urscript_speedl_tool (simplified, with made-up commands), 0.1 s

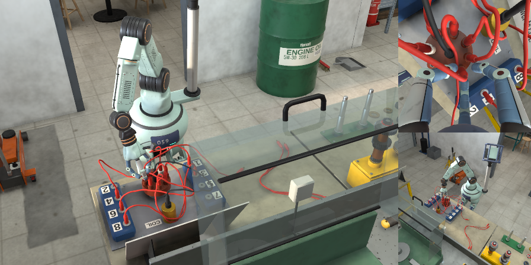R -259 1146 1235, 28 93 -23, -63 0 -78, 32, tips 0 -24 146, 21 12 147, -21 12 147. Base. Camera 1280, -2 60 80, 100 3 0

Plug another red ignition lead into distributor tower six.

speedl(in_tool([0.005, 0.003, 0.003, -0.10, -0.53, 0.36]), a=5)
rq_move(199)
set_thumb([0.000, 0.000, 0.000])
set_index([0.000, 0.000, 0.000])
set_middle([0.000, 0.000, 0.000])
set_base([0.000, 0.000, 0.00])
